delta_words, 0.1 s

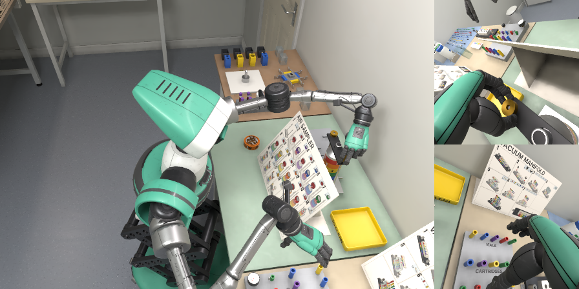R 266 940 481, 0 100 0, 97 0 -25, 96, tips 15 -12 123, 21 106 124, 4 106 125, -13 107 122, -28 104 102. L 489 965 867, -1 100 0, 38 1 92, 23, tips 15 -27 125, 24 -65 125, 6 -65 125, -10 -43 56, -22 -42 51. Base. Camera 1188, 1 72 69, 100 -2 0

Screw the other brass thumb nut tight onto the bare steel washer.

R left 1 near 1 L left 1 up 1 ccw 8 open 1t500501500i500499500m500499500r500500500l501500501
